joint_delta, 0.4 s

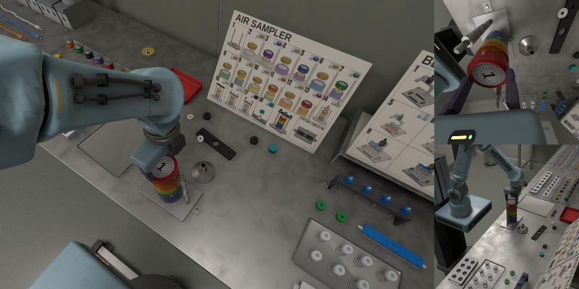R joints -13 16 1 119 -14 52 91, 452 96 187, 0 0 -100, 100 1 0, 62. Torso joints 551. Base. Camera 285 -125 664, 45 26 -86, 55 -83 4

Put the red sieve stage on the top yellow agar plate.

R499518498513511464510494 B500500500
